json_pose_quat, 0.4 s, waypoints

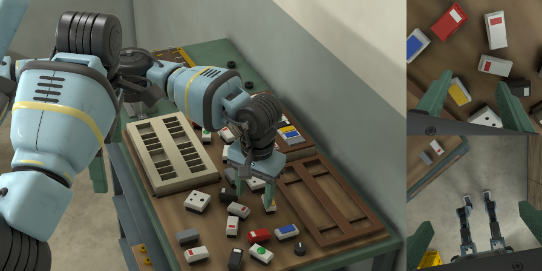R 428 -62 359, 0 0 -100, 0 -100 0, 110. L 663 171 74, -1 -1 -100, -87 49 0, 56. Base. Camera 628 -751 934, -6 79 -60, 100 6 -2
{"right": {"position": [0.428, -0.062, 0.359], "rotation": [0.002, -1.000, 0.001, -0.001], "gripper": 0.110}, "left": {"position": [0.663, 0.171, 0.074], "rotation": [0.004, 0.503, -0.864, 0.001], "gripper": 0.056}, "base": [0.000, 0.000, 0.000]}

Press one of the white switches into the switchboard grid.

{"left": {"position": [0.631, 0.169, 0.075], "rotation": [0.002, 0.493, -0.870, 0.002]}}
